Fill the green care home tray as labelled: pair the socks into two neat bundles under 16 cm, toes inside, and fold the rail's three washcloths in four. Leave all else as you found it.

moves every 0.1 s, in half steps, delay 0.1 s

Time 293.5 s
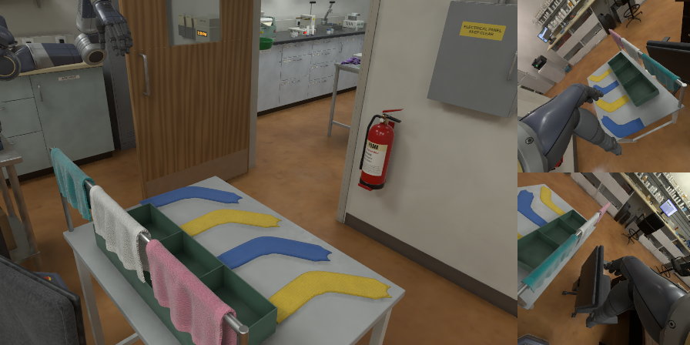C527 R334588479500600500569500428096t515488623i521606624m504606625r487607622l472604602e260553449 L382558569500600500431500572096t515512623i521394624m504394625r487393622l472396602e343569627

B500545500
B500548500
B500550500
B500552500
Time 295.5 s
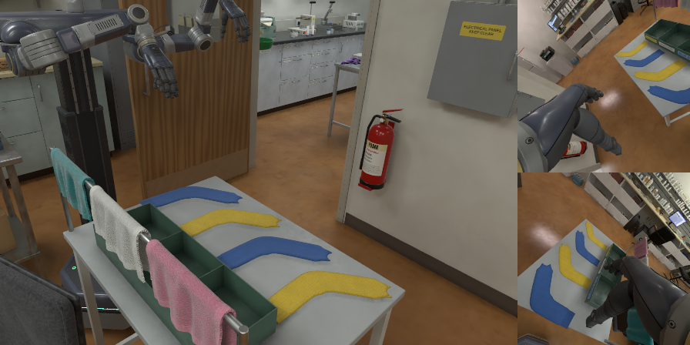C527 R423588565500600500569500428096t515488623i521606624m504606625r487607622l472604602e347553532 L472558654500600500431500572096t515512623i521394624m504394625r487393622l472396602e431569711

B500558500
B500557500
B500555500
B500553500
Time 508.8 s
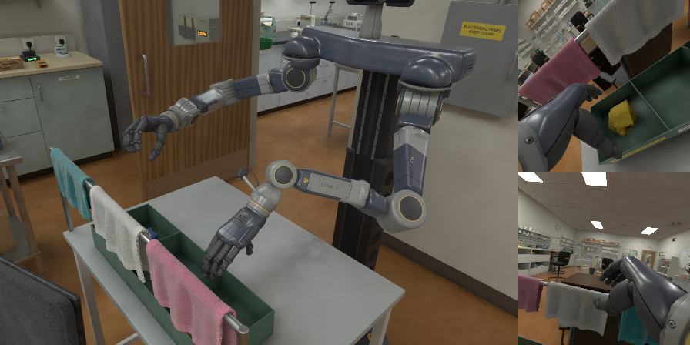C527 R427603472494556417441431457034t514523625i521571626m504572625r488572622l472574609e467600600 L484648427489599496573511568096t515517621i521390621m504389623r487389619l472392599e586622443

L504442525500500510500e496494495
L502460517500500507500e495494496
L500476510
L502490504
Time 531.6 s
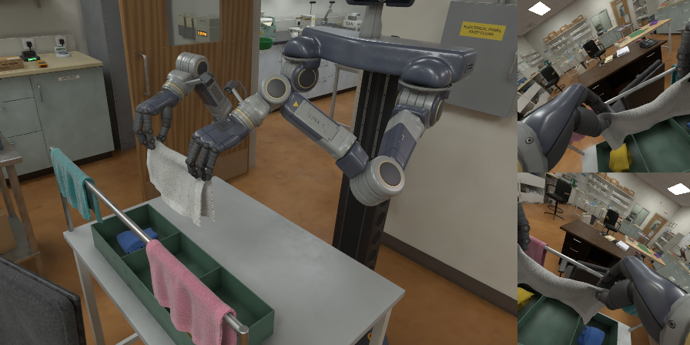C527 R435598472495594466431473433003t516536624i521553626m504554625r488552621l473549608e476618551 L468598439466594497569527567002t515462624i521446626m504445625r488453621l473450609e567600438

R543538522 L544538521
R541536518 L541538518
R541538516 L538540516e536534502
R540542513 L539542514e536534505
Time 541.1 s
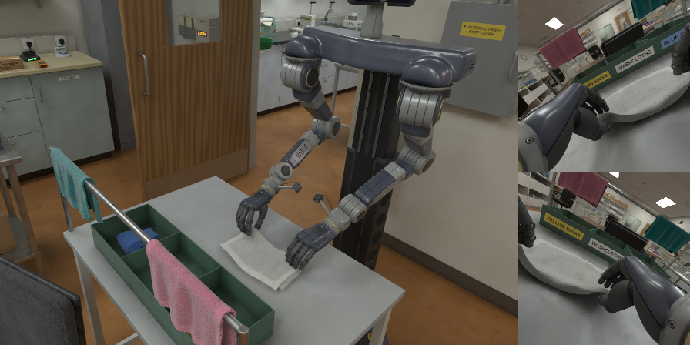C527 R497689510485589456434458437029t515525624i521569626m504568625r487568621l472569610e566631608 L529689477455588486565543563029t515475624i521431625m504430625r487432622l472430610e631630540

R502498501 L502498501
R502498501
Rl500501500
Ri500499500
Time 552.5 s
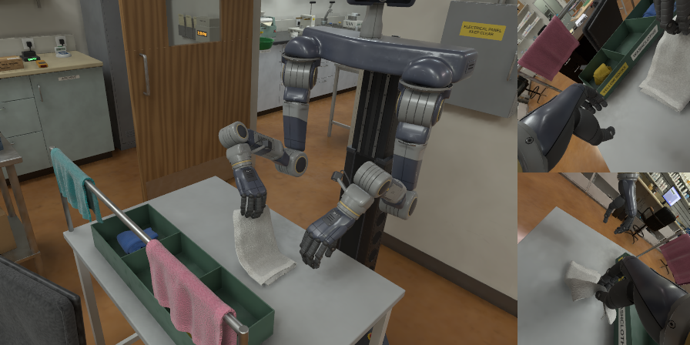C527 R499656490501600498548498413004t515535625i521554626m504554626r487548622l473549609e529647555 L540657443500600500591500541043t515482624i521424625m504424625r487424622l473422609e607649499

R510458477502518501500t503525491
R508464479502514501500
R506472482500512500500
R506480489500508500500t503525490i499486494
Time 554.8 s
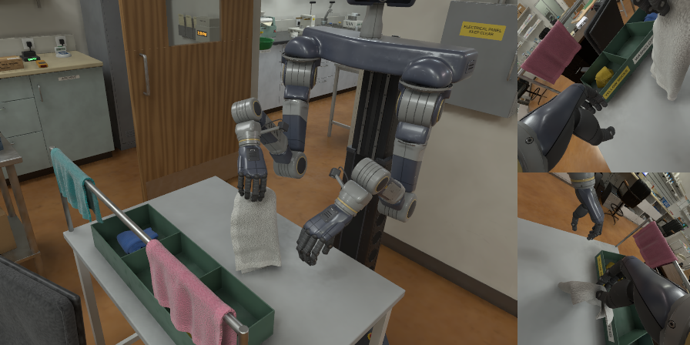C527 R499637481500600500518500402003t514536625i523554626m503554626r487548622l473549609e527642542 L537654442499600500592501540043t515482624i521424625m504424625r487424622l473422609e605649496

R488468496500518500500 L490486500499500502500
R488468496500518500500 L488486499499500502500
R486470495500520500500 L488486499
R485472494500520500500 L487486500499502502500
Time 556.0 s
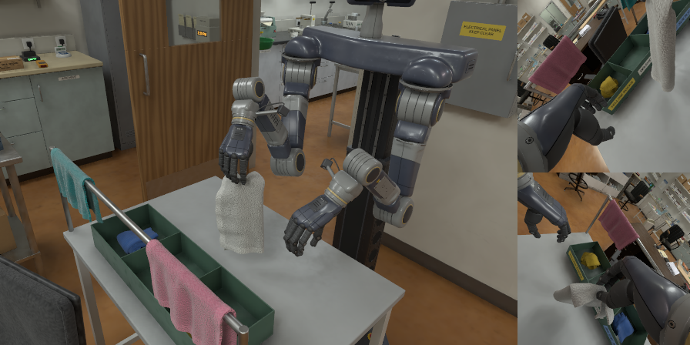C527 R488621476500600500476500403003t513536625i523554626m503554626r487548622l473549609e524633528 L529646441495600498592506538043t515482624i521424625m504424625r487424622l473422609e599648488

R474482498499518502500 L489490502499500502500
R474484498500518500500 L487490500
R472486497500520500500 L487490500499502502500
R471486496500520500500 L487490500
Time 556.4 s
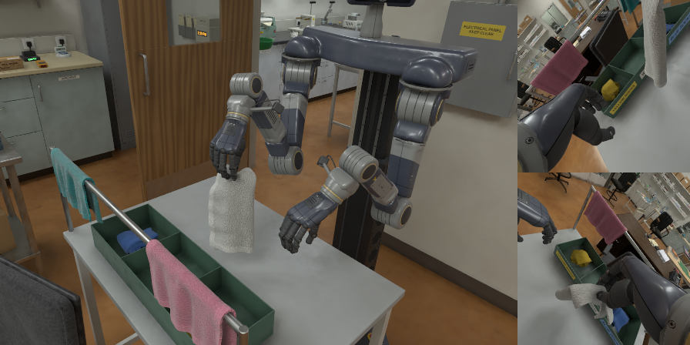C527 R482618475500600500462500407003t513536625i523554626m503554626r487548622l473549609e522631525 L526644440494600497592507538043t515482624i521424625m504424625r487424622l473422609e597647485

R471488496500520500500 L486490502499500504500
R468490496499518502500 L486490502
R466490495499518502500 L486490502499502502500
R468492493500520500500 L486490502
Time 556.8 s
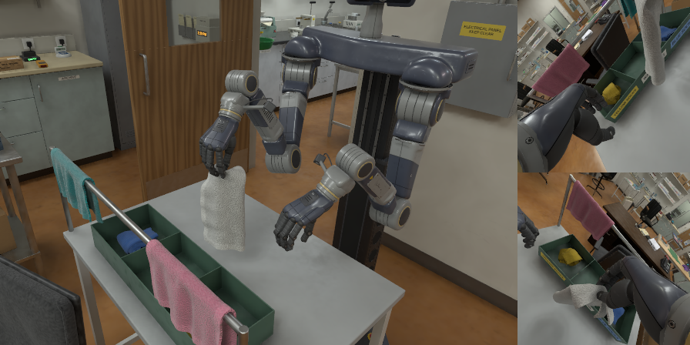C527 R474615473500600500448500415003t512536625i523554626m503555626r487548622l473549609e519627522 L522642440492600497593509537043t515482624i521424625m504424625r487424622l473422609e595647482

R466496489500520500500 L486492502500502500500
R459502484500516500500 L486492502
R453504482500514500500i497487495 L484492501500502500500
R448508479499514502500e488484489 L484492501
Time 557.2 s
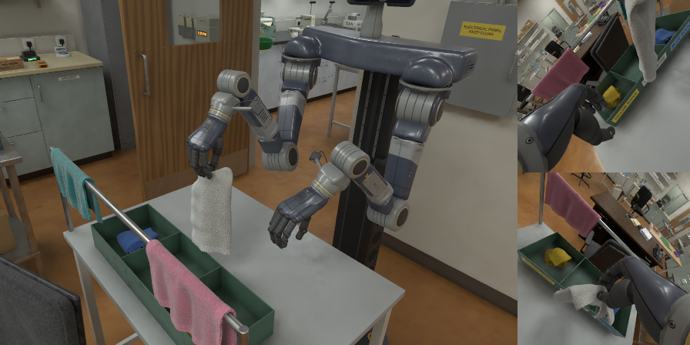C527 R467615470500600500438500421003t512536625i522553626m503555626r487548622l473549609e517625520 L519641440492600497593509536043t515482624i521424625m504424625r487424622l473422609e593646481

R445512476499514502500 L486492502
R454516478499514502500i499486495 L485492504499502502500
R465518484499514502500 L483492502
R479522492 L483492502500502500500
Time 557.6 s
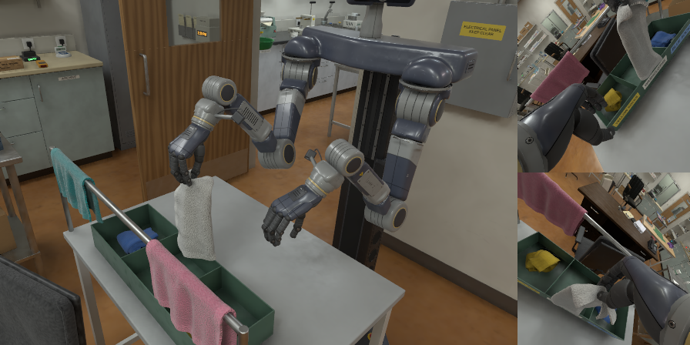C527 R456619465500600500430500428003t511536625i520554626m503555626r487548622l473549609e514622518 L515639440491600497593509534043t515482624i521424625m504424625r487424622l473422609e591645478

R490526497500504500500t506525490 L486492502
R496532499m501491496 L486494505500502500500
R499538502 L486496505
R500540503t506526490 L488496503
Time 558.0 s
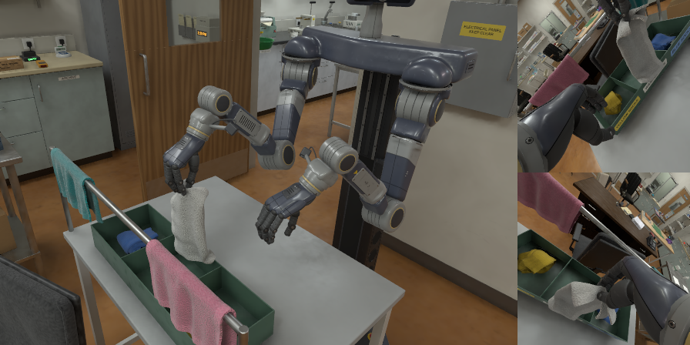C527 R453625463500600500428500430003t511535625i520553626m503554626r487548622l473549609e514624520 L512638440492600497594509533043t515482624i521424625m504424625r487424622l473422609e588644476

R502538501 L489494502500502500500
R502536501i500486494 L490496503
R500532500 L493498502
R499522502 L495498504
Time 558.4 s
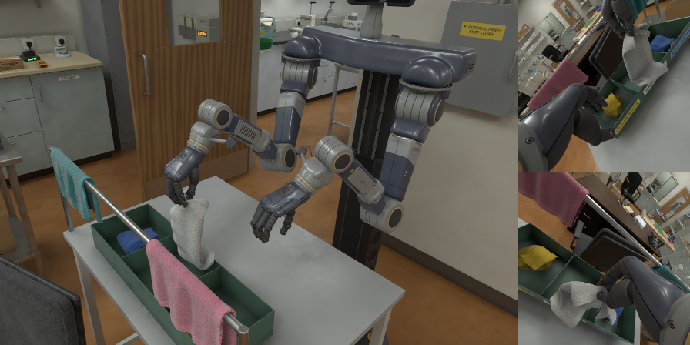C527 R453634463500600500428500430003t512535625i522553626m503554626r487548622l473549609e516628524 L509638440492600497594509532043t515482624i521424625m504424625r487424622l473422609e586643475

R502516504 L496496502
R503510502
R502506501 L500498503
hold
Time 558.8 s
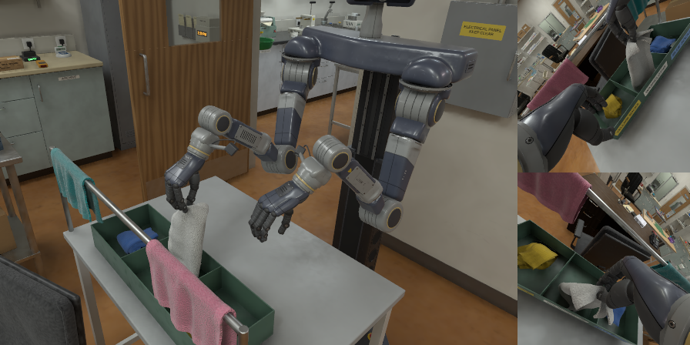C527 R453637463500600500428500430003t512535625i523553626m503554626r487548622l473549609e517630526 L508637440492600497594509533043t515482624i521424625m504424625r487424622l473422609e586642474

hold
hold
hold
hold
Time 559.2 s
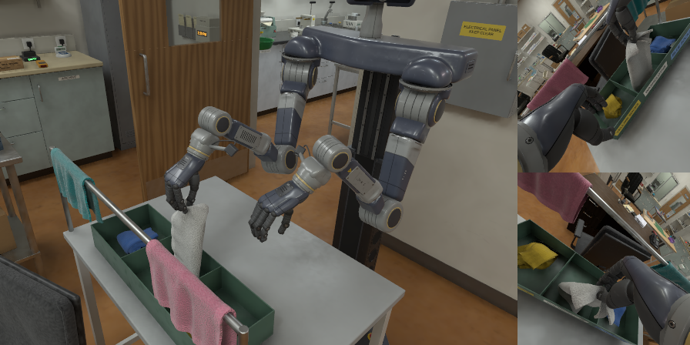C527 R453637463500600500428500430003t512535625i523553626m503554626r487548622l473549609e517630526 L508637440492600497594509533043t515482624i521424625m504424625r487424622l473422609e586642474

hold
hold
hold
hold
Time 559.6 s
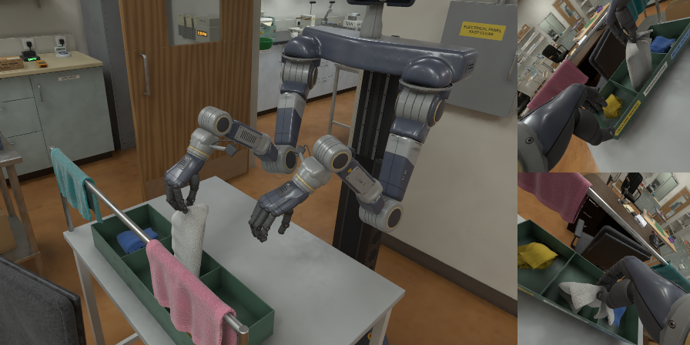C527 R453637463500600500428500430003t512535625i523553626m503554626r487548622l473549609e517630526 L508637440492600497594509533043t515482624i521424625m504424625r487424622l473422609e586642474

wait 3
R504498505
R507496508
R510494510
R512492514
R515492516
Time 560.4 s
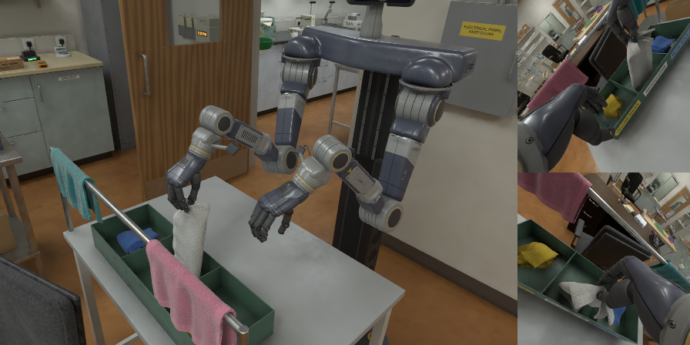C527 R454637464500600500428500431003t512535625i523553626m503554626r487548622l473549609e517630526 L508637440492600497594509533043t515482624i521424625m504424625r487424622l473422609e586642474

R515496514
R507508508
R498518499
R489520492
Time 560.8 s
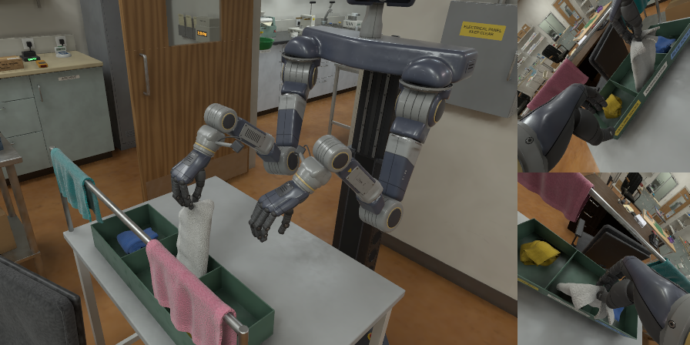C527 R456637467500600500428500430003t512535625i523553626m503554626r487548622l473549609e519632528 L508637440492600497594509533043t515482624i521424625m504424625r487424622l473422609e586642474

R482516487
R479510482
R477508478
R477510478
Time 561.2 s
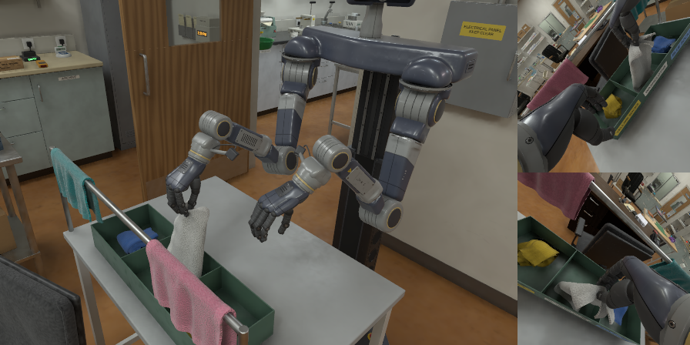C527 R452641463500600500428500430003t512535625i523553626m503554626r487548622l473549609e517630526 L508637440492600497594509533043t515482624i521424625m504424625r487424622l473422609e586642474

R478512479
R480516483
R482518484
R482520484
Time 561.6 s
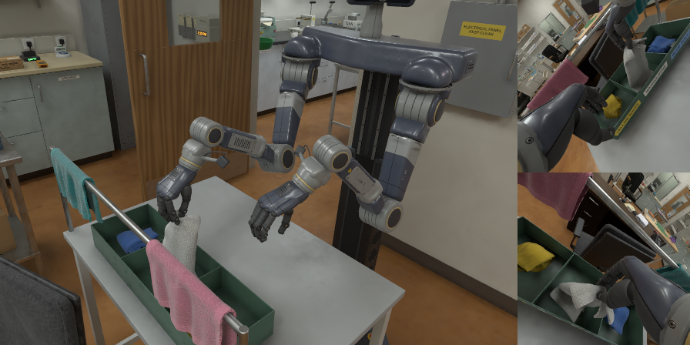C527 R448644458500600501428501430003t512535625i523553626m503554626r487548622l473549609e515629525 L508637440492600497594509533043t515482624i521424625m504424625r487424622l473422609e586642474

R484524485
R485524486
R485524486
R484524488
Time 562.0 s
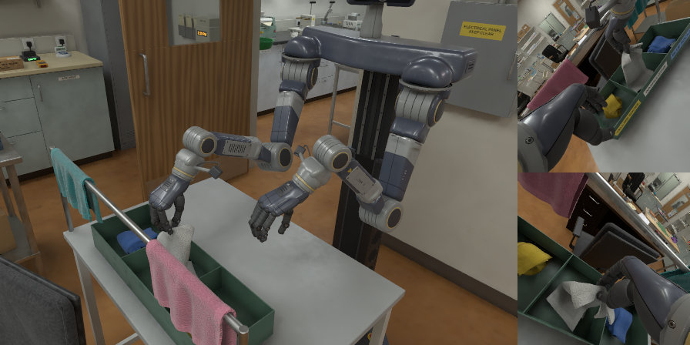C527 R444649455500600500428501430003t512535625i523553626m503554626r487548622l473549609e513627524 L508637440492600497594509533043t515482624i521424625m504424625r487424622l473422609e586642474

R484526488
R487526488
R487526488
R487526488
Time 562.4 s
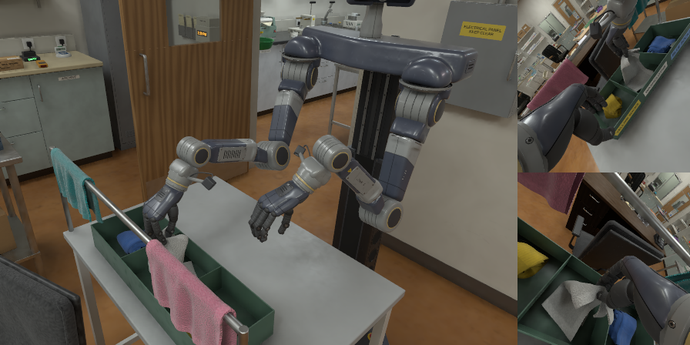C527 R440655451500600500428501430003t512535625i523553626m503554626r487548622l473549609e510626523 L508637440492600497594509533043t515482624i521424625m504424625r487424622l473422609e586642474

R488526489
R490526490
R489524492
R490522493
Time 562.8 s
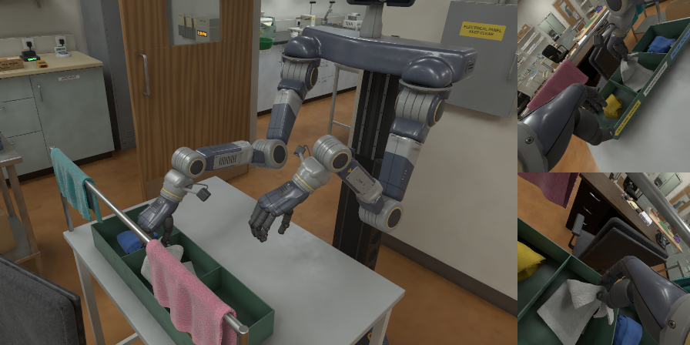C527 R437661448500600500428501430003t512535625i523553626m503554626r487548622l473549609e508624523 L508637440492600497594509533043t515482624i521424625m504424625r487424622l473422609e586642474

R492520494
R495516496
R497512498
R498506499
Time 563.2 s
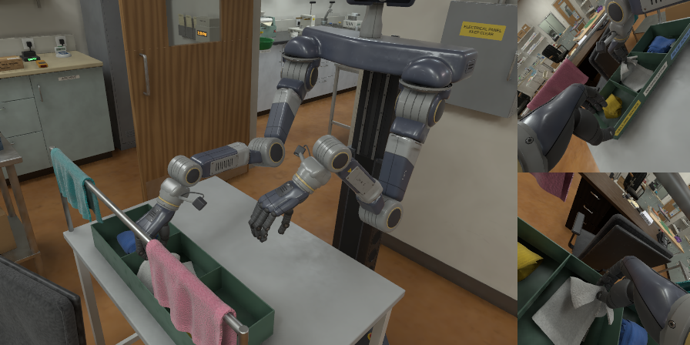C527 R435666446500600500428500430003t512535625i523553626m503554626r487548622l473549609e506622522 L508637440492600497594509533043t515482624i521424625m504424625r487424622l473422609e586642474

R499502502
hold
hold
hold
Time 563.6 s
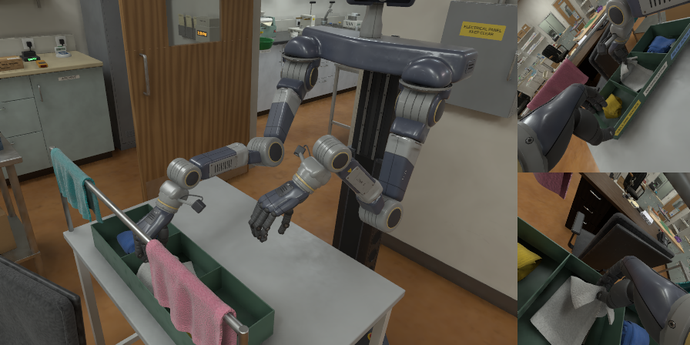C527 R435667446500600500428500431003t512535625i523553626m503554626r487548622l473549609e506622522 L508637440492600497594509533043t515482624i521424625m504424625r487424622l473422609e586642474

R502496501499500502500
R500494500498500503500
R498492496495500504500
R494488495494500505500
R492486494492502507500
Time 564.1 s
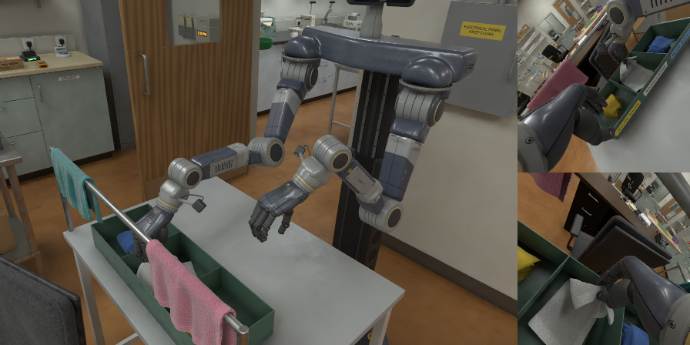C527 R434666445498600498428497430003t512535625i523553626m503554626r487548622l473549609e506623522 L508637440492600497594509533043t515482624i521424625m504424625r487424622l473422609e586642474

R490486493493502510500
R490490490493500510500
R490492490491498508500
R489494492491500508500
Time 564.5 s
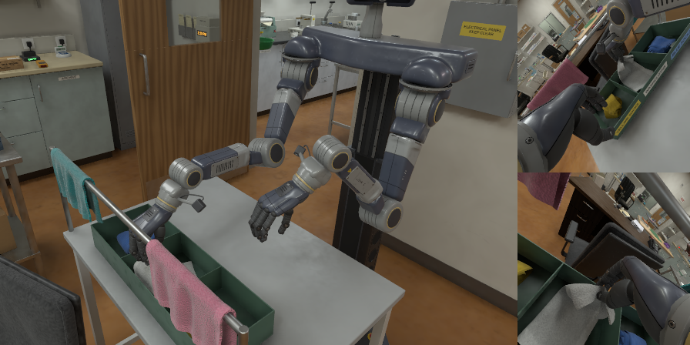C527 R431664443492599492428489431003t512536625i523553626m503554627r487548622l473549609e506623523 L508637440492600497594509533043t515482624i521424625m504424625r487424622l473422609e586642474

R487494490491500508500
R487496488491500508500
R487498488491500508500
R487500488491500508500
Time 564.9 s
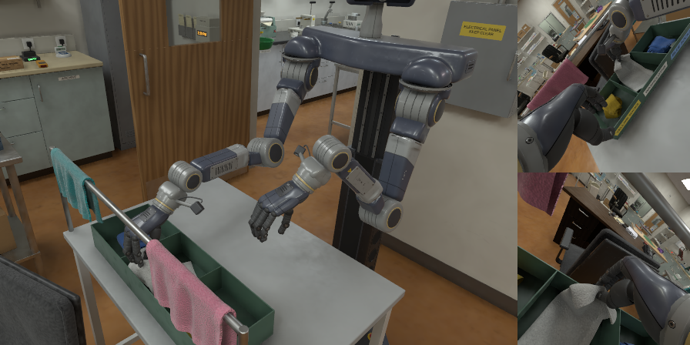C527 R428663439486598486429480432003t512536625i523553626m503554627r487548622l473549609e506623523 L508637440492600497594509533043t515482624i521424625m504424625r487424622l473422609e586642474

R485498486491500508500
R485498486491500508500
R487498488494500508500
R490498493495500506500
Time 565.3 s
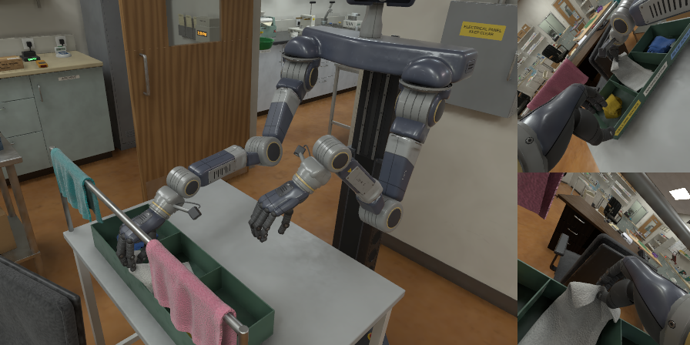C527 R424664436480596480431472433003t513536625i523553626m503555627r487548622l473549609e504622523 L508637440492600497594509533043t515482624i521424625m504424625r487424622l473422609e586642474

R495496496
hold
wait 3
R502498504
R505496506
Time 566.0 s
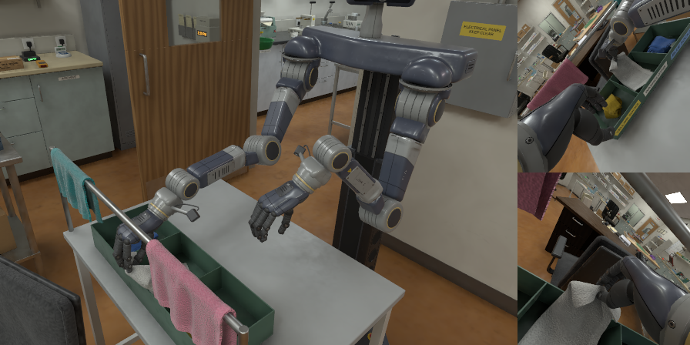C527 R423663435478595479432470434003t513536625i523553626m503555627r487548622l473549609e503621522 L508637440492600497594509533043t515482624i521424625m504424625r487424622l473422609e586642474

R510490510
R515486514501500498500
R520482520504500495500e518510499
R524476525505500494500
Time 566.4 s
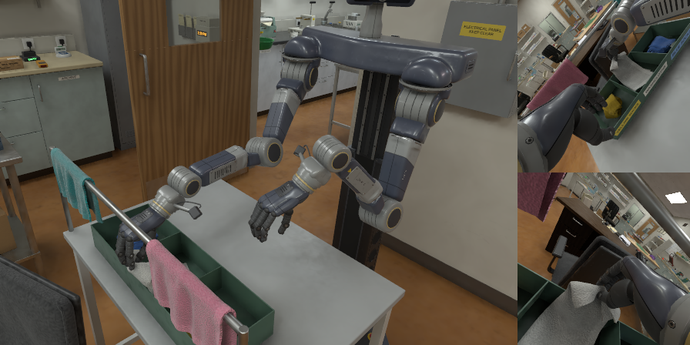C527 R425662436478595479431470434003t513536625i523553626m503555627r487548622l473549609e505623524 L508637440492600497594509533043t515482624i521424625m504424625r487424622l473422609e586642474

R530472527505500494500
R531466528506500495500
R532464531506500495500
R533460532505500494500
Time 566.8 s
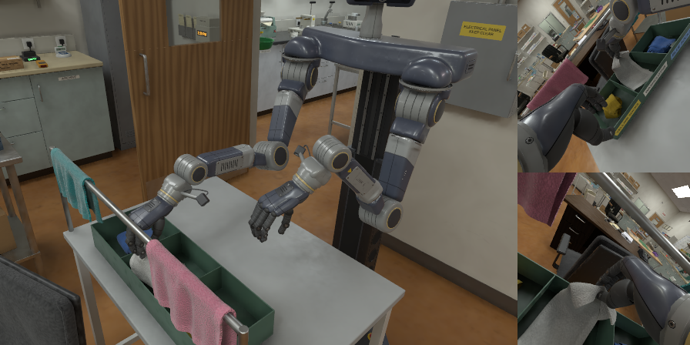C527 R431656442483597483430476433003t513536625i523553626m503555627r487548622l473549609e510627525 L508637440492600497594509533043t515482624i521424625m504424625r487424622l473422609e586643474

R533456532505500494500
R532454531506500495500
R530452530506500495500
R528450529505500494500
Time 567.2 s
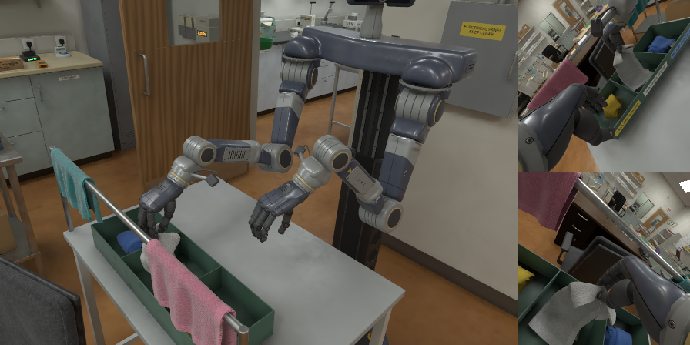C527 R438647449486598487429481432003t513536625i523553626m503554627r487548622l473549609e514629526 L508637440492600497594509533043t515482624i521424625m504424625r487424622l473422609e586643474

R528450529505500494500
R530450527505500496500
R528450529505500496500
R530452530505500494500
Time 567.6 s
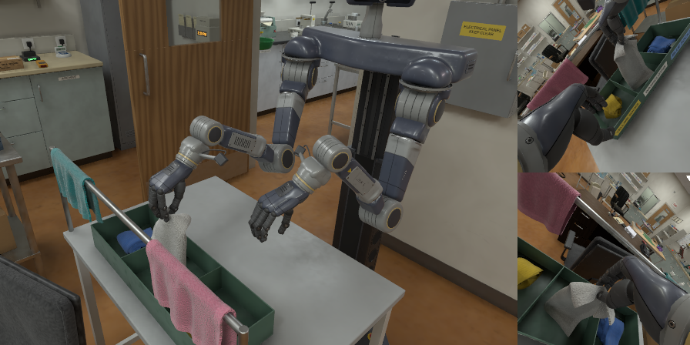C527 R444637455490599490429486431003t513536625i523553626m503554627r487548622l473549609e515629525 L508637440492600497594509533043t515482624i521424625m504424625r487424622l473422609e586643474

R530454530505500494500
R532454531506500495500
R533450532506500495500
R533450532505500494500
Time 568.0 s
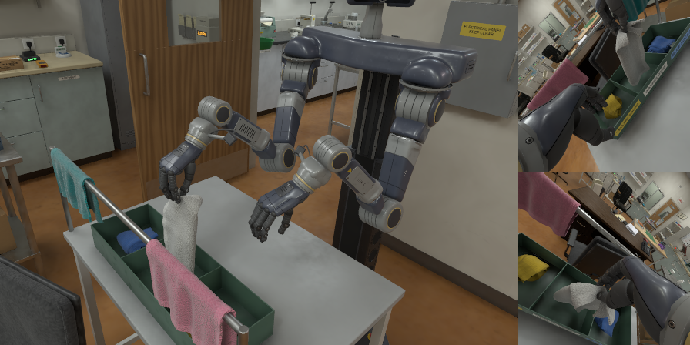C527 R451625462494600495428492431003t513536625i523553626m503554626r487548622l473549609e515627522 L508637440492600497594509533043t515482624i521424625m504424625r487424622l473422609e586643474

R535452534505500494500
R536454535504500495500
R536466535505500496500
R537480538506500495500
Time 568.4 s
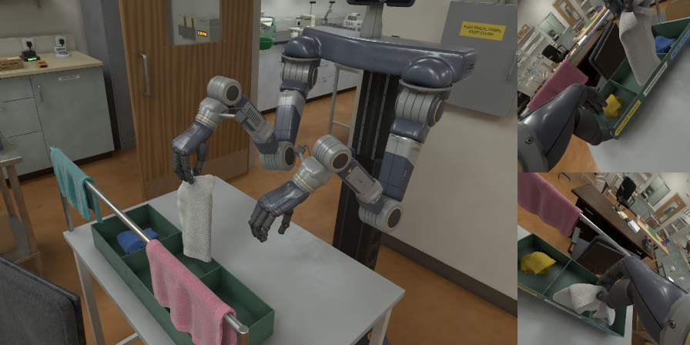C527 R458616468497600497428496431003t513535625i523553626m503554626r487548622l473549609e515625520 L508637440492600497594509533043t515482624i521424625m504424625r487424622l473422609e586643474

R543496542e519510504
R550510547
R546522545
R537530538
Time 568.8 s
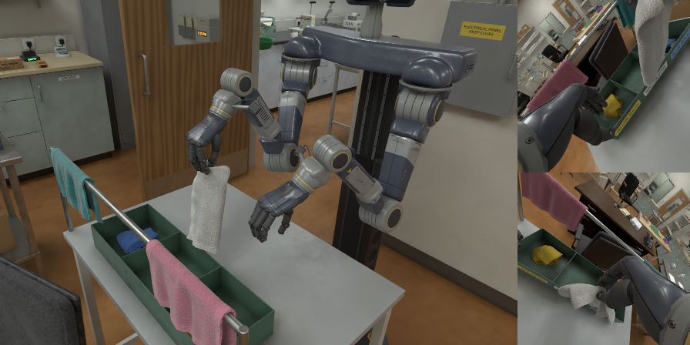C527 R469616478499600500428499431003t513535625i523553626m503554626r487548622l473549609e520629524 L508637440492600497594509533043t515482624i521424625m504424625r487424622l473422609e586642474

R520536523
R507538508 L499500502
R498540499
R497540498
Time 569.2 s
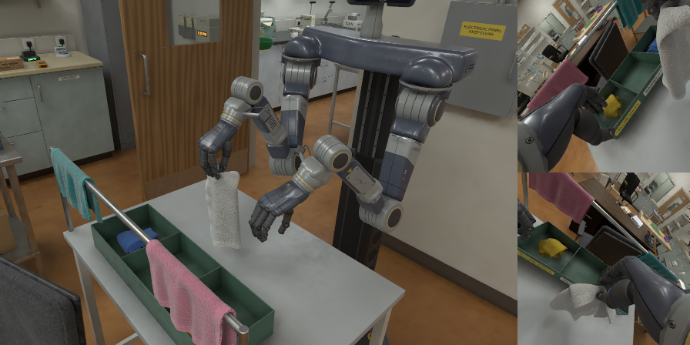C527 R472623482500600500428500431003t513535625i523553626m503554626r487548622l473549609e523634529 L508637440492600497594509533043t515482624i521424625m504424625r487424622l473422609e586642474

R495532496
R495524496
R497516498
R498510499
